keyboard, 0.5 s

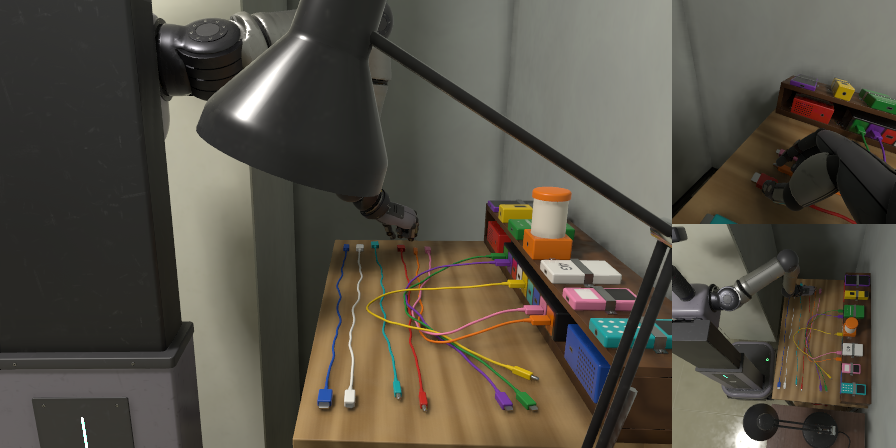R 138 355 1144, 8 81 58, 99 0 -14, 13, tips 12 21 104, 13 56 105, 6 37 62, -9 34 55. Base. Camera 392, 0 28 96, 100 1 0

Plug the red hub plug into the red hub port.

> f12 s1
